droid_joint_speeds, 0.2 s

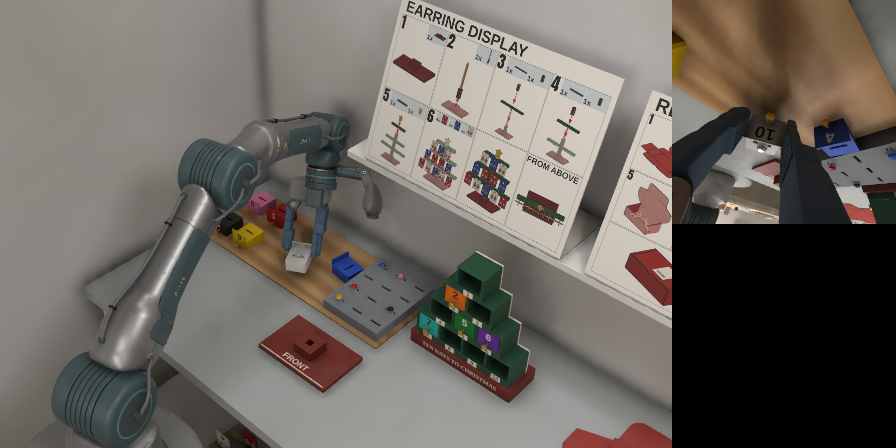R joints -14 50 63 -7 93 166, 610 114 44, -41 -22 -89, 49 -87 -1, 43. Torso joints 26. Base. Camera -416 -935 1277, 57 54 -62, 69 -72 0

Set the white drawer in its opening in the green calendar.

[0.03, -0.35, 0.23, -0.23, 0.04, -0.49, 0.55, 0.000, 0.000, 0.000, 0.00]
